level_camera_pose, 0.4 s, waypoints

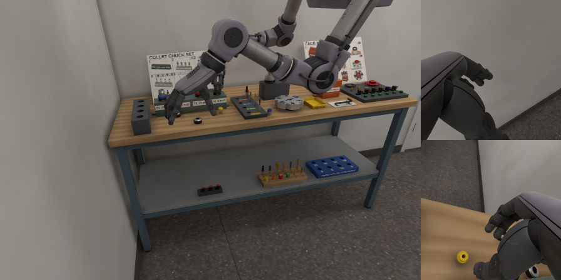R 30 399 1237, 0 100 1, -29 1 -96, 47, tips 15 16 124, 23 77 125, 5 78 125, -11 40 66, -27 37 59. L -63 272 625, 0 100 0, 99 0 17, 96, tips 15 12 123, 26 -105 124, 5 -106 125, -16 -106 122, -40 -102 103. Base. Camera 1357, -2 49 87, 100 5 0
R508600559500600501471501404047t500500500i500500500m500500500r500500500l500500500 L484568406500600500599500517096t500500500i500500500m500500500r500500500l500500500 B500500500

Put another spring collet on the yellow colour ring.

R508619557500600500444500417047t500501500i500499500
